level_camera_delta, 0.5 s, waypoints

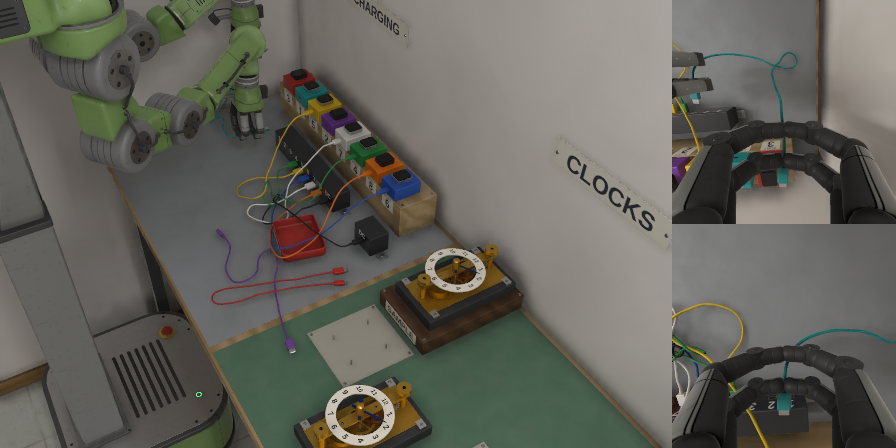R -232 1082 1506, -9 100 -5, -43 0 90, 0, tips 18 -4 131, 18 4 131, -18 7 129, -18 -7 129. L -234 967 1696, 0 100 0, -39 0 92, 0, tips 19 5 130, 18 -4 130, -18 -7 130, -18 7 130. Base. Camera 1966, 0 68 74, 100 1 0

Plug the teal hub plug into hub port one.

R512558510501490501500t501523479i500465464m500469471r500531471 L498509502500487500500t499478481i500532468m500533469r500467469 B500500500
